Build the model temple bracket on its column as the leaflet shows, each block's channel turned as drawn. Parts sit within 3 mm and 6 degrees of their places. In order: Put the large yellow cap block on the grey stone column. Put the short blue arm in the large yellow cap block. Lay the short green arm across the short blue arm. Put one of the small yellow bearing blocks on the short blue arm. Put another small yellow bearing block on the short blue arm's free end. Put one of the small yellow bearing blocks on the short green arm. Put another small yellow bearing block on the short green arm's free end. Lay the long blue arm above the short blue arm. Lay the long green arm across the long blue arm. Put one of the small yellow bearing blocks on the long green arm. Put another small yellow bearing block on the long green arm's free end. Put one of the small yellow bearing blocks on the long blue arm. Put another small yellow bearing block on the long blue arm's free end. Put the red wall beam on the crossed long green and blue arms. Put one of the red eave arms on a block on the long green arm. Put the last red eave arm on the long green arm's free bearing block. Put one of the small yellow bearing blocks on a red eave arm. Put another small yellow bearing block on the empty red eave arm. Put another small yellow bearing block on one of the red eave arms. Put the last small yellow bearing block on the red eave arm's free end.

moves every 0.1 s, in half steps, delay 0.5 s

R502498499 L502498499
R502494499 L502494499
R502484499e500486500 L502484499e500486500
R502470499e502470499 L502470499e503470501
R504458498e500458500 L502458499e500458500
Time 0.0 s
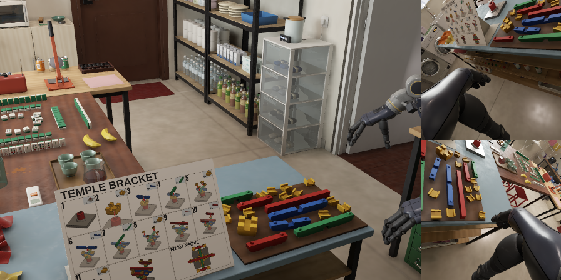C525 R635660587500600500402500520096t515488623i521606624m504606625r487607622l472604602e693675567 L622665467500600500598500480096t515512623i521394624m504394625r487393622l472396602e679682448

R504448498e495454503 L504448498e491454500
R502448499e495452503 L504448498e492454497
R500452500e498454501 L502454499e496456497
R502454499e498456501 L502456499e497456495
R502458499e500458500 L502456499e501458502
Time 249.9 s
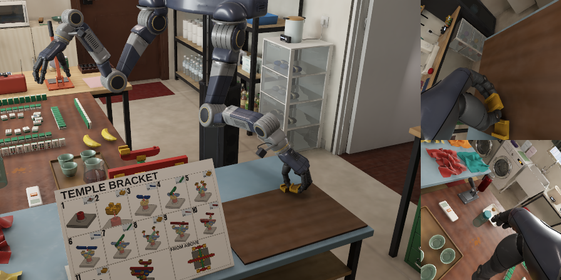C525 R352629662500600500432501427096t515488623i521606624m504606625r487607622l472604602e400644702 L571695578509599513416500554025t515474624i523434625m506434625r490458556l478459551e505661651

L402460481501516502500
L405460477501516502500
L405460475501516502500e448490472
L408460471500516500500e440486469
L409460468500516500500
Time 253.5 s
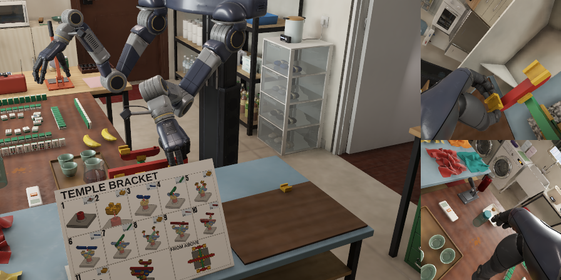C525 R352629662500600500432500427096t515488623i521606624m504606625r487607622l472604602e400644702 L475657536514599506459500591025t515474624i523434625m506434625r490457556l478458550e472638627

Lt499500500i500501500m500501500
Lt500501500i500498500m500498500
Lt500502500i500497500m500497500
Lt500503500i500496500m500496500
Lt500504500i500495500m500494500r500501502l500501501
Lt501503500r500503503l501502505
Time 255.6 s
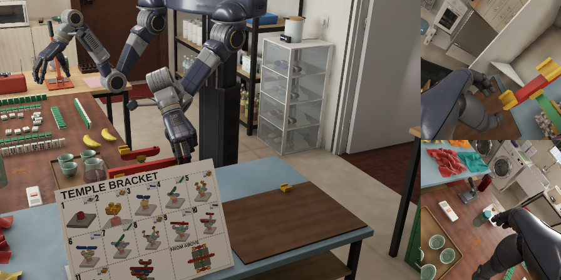C525 R352629662500600500432501427096t515488623i521606624m504606625r487607622l472604602e400644702 L486652542512599505458501591039t515480624i524426625m506426626r490460566l479461560e473640629

L591544549497498504500
L593544550497498504500
L592542551500500504500
L591542549500498504500
L591544549497498504500
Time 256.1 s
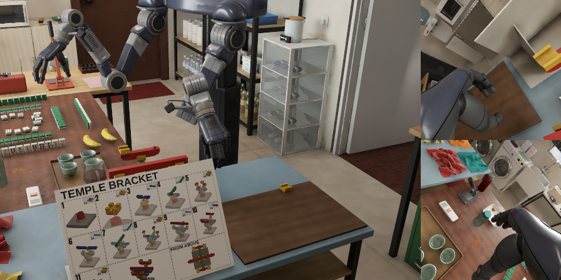C525 R352629662500600500432501427096t515488623i521606624m504606625r487607622l472604602e400644702 L508661554509600504457500590039t515480624i524426625m506426626r490460566l479461560e487653640

L591544549497498504500
L592544551
L592544551497498504500
L588544548498498505500e578486573
L583542547498498505500e563482565
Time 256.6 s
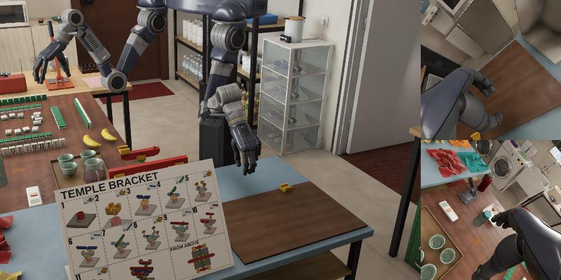C525 R352629662500600500432501427096t515488623i521606624m504606625r487607622l472604602e400644702 L532674567505600502456500590039t515480624i524426625m506426626r490460566l479461560e507661656

L574540542
L564536536
L547530528499500503500
L534526519
L521518512
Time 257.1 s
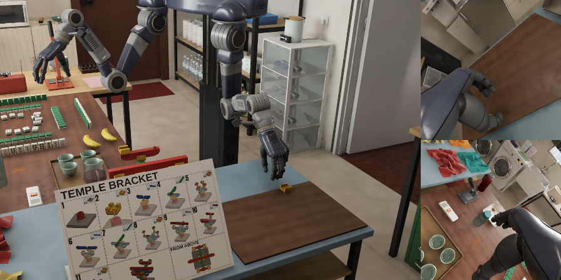C525 R352629662500600500432500427096t515488623i521606624m504606625r487607622l472604602e400644702 L556686581502600501455500589039t515480624i524426625m506426626r490460566l479461560e528659676

hold
hold
L501500502500498500500
hold
hold
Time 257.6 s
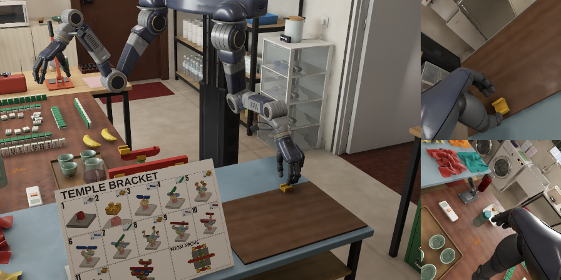C525 R352629662500600500432501427096t515488623i521606624m504606625r487607622l472604602e400644702 L568694587500600500455500589039t515480624i524426625m506426626r490460566l479461560e532657683

L501508502
L501518502
L501524502
L498524501
L501522502
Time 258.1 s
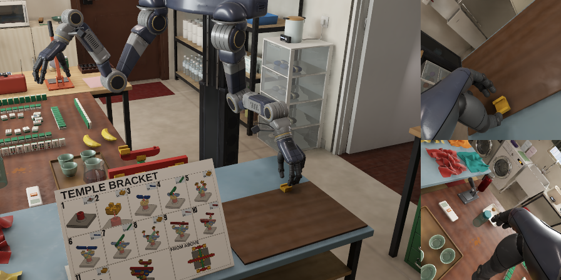C525 R352629662500600500432501427096t515488623i521606624m504606625r487607622l472604602e400644702 L568694587500600500454500589039t515480624i524426625m506426626r490460566l479461560e532657684

L501518502
L501512502
L501506502
L501502502
hold
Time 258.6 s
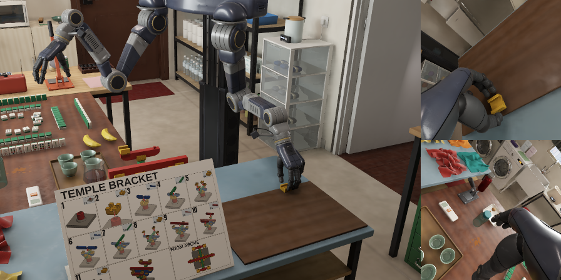C525 R352629662500600500432500427096t515488623i521606624m504606625r487607622l472604602e400644702 L568700587500600500454500589039t515480624i524426625m506426626r490460566l479461560e532656684

hold
Lt500496500i500504500m500505500
Li500505500
Lt500496500i500505500m500506500
Lt500496500i500505500m500506500
Li500505500m500506500
Lt500501500i500505500m500501499
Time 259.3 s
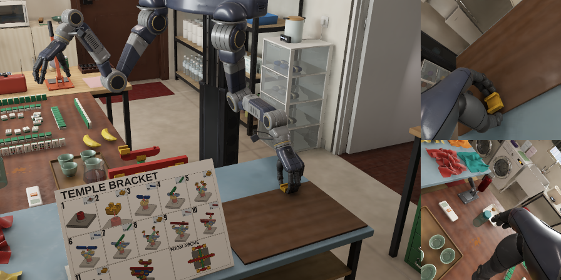C525 R352629662500600500432500427096t515488623i521606624m504606625r487607622l472604602e400644702 L568702587500600500454500589037t515479624i524427625m506427626r490460566l479461560e532656685

Lt500495499i500501499m500502498l500500499
Lt501488498i499503499m500505498r500500497l500500497
Lt501482496i499505498m500507498l501500497
Lt501484496r500500497
Lt501484496i499508498m500509497r500500497l501499498
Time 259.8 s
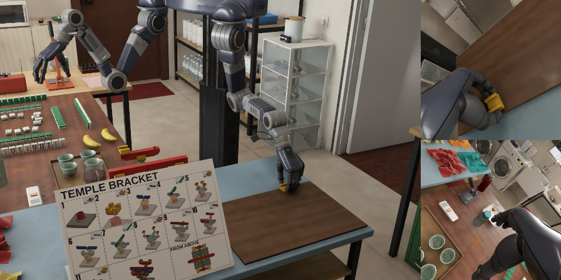C525 R352629662500600500432500427096t515488623i521606624m504606625r487607622l472604602e400644702 L568702587500600500454500589027t515476624i524434626m506434626r490460566l479461560e532656685

Lt501485496l501500498
Lr500500497l500500498
L501496502r500500497l500500498
L500480500
L496460500r500499497l500499498
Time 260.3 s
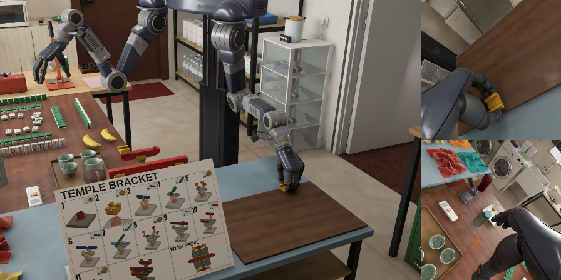C525 R352629662500600500432500427096t515488623i521606624m504606625r487607622l472604602e400644702 L568702587500600500454500589025t515474624i524433625m506434625r490460563l479461557e532656685

L478448500
L455444499500502500500
L434446497r499499499l500499499
L418450495
L406454494500502500500
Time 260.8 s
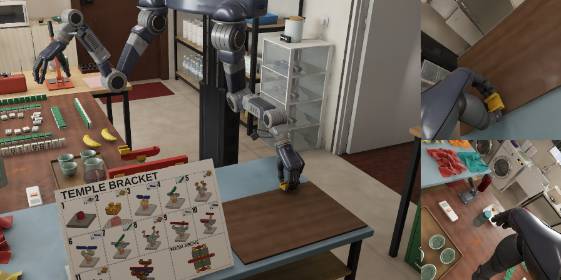C525 R352629662500600500432500427096t515488623i521606624m504606625r487607622l472604602e400644702 L567698587500600500454500589025t515474624i523434625m506434625r491460558l479460553e532656684

L402458494r500498499
L402462494501502502500
L402464494501502502500
L402466494
L400466495500502500500
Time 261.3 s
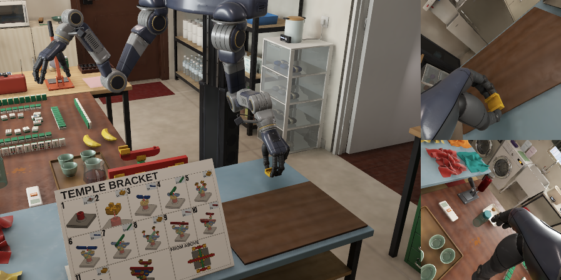C525 R352629662500600500432500427096t515488623i521606624m504606625r487607622l472604602e400644702 L548683586501600500455501589025t515474624i523434625m506434625r490459556l478459552e532657684

L399464493500504500500
L402464494
L400466495
L400466495501502502500
L401466493501504502500
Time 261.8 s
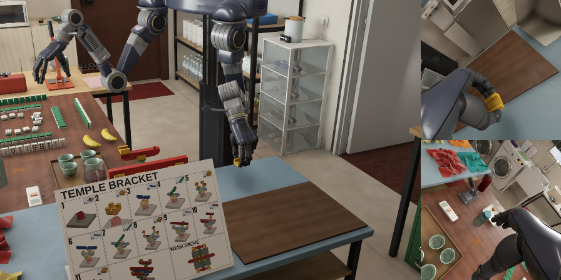C525 R352629662500600500432500427096t515488623i521606624m504606625r487607622l472604602e400644702 L518673583501600499457501590025t515474624i523434625m506434625r490457556l478459551e528660674

L402466494
L400464495
L400466495500502500500e415480463
L406468494500504500500
L413472495
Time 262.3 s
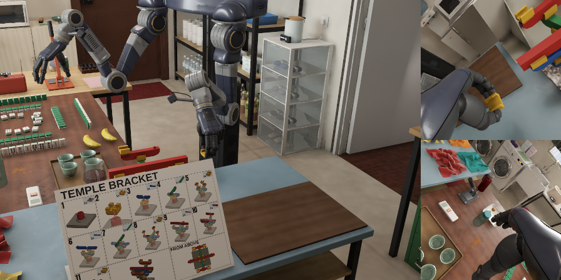C525 R352629662500600500432500427096t515488623i521606624m504606625r487607622l472604602e400644702 L493664581500600500459500591025t515474624i523434625m506434625r490457556l478459551e512662659

L425478496
L438486497501502502500
L459498498
L478508500
L491508500
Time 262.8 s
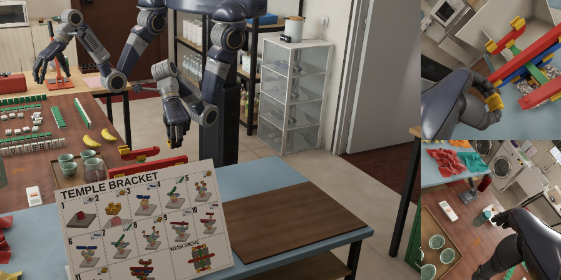C525 R352629662500600500432500427096t515488623i521606624m504606625r487607622l472604602e400644702 L466655579500600500460500592025t515474624i523434625m506434625r490457556l478459551e492657649

hold
hold
hold
hold
hold
